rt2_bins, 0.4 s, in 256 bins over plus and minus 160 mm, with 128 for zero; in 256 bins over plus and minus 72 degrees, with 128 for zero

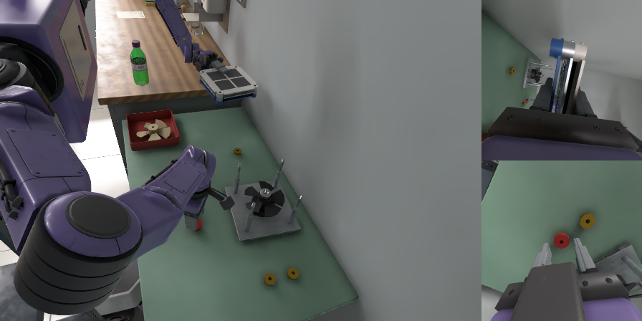R 352 -260 48, 0 0 -100, 51 86 0, 47. L 529 210 203, 44 -90 -1, 1 -1 100, 36. Base. Camera 288 -655 696, 27 64 -71, 96 -27 13

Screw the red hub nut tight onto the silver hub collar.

0 128 127 115 128 128 128 128 128 128 128 128 128 128 255 128 128 128
